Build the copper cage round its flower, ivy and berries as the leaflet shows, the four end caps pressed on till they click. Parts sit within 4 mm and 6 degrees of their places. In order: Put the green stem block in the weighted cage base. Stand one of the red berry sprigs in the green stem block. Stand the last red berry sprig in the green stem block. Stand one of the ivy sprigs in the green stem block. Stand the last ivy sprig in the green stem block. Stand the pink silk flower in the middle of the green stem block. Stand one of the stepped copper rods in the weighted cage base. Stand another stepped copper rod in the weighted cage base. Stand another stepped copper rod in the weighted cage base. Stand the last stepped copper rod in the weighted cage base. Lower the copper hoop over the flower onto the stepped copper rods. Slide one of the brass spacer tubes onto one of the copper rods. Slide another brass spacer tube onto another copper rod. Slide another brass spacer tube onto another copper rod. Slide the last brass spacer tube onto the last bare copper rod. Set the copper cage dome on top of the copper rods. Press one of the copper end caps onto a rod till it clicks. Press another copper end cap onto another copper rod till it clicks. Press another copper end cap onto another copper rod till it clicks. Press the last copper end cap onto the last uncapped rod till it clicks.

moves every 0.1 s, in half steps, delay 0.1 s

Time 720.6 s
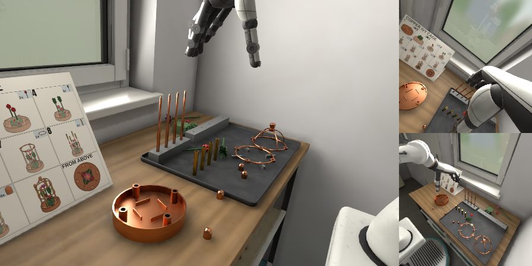C521 R515514417500600501414499552136t521485675i530648677m506649678r482650673l460647646e620457334

hold
R502494500
R502486500e500486500
R500478500e500476500
R500482500e500478500
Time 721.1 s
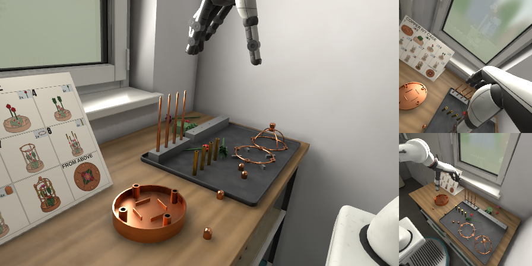C521 R515512417500600501414499552136t521485675i530648677m506649678r482650673l460647646e620456334

hold
hold
hold
hold
hold
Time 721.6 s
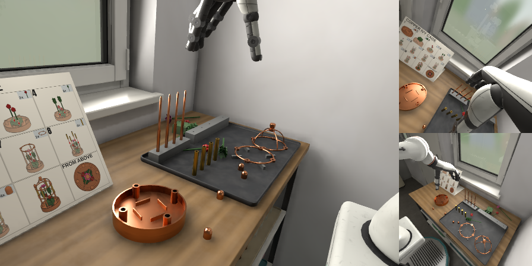C521 R515511417500600501414499552136t521485675i530648677m506649678r482650673l460647646e620453334

B500497500
B500488500
B499474501
B499460501
B499449501
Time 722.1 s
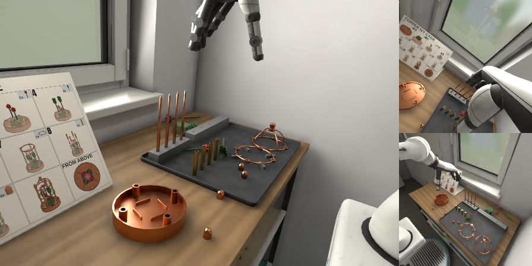C521 R517511421500600501414499552136t521485675i530648677m506649678r482650673l460647646e623454338

R503498504 B498442501
B498439501
B498440501
B499446501
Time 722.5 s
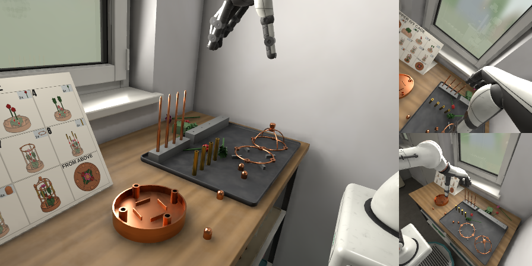C521 R530511441500600501414499551136t521485675i530648677m506649678r482650673l460647646e636453358

B499455501
B499466500
B499480500
hold
